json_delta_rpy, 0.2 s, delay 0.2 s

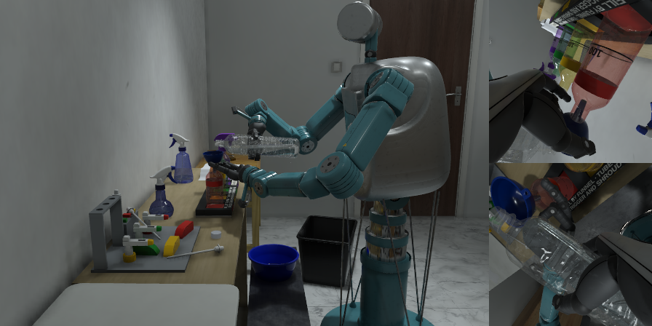R 463 67 980, -11 99 1, 7 1 -100, 43, tips 13 16 123, 21 78 125, 3 70 128. L 593 74 921, 93 -17 34, 12 98 17, 50, tips 15 -2 125, 15 -91 125, 6 -43 74. Base. Camera 401 1464 1225, 7 -98 -21, -100 -7 -2

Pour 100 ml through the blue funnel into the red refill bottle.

{"right": {"position": {"x": -0.8, "y": 0.0, "z": 1.1}, "rotation": {"roll": -0.3, "pitch": 0.6, "yaw": 0.0}, "grip": 0.30}, "left": {"grip": 0.53}}
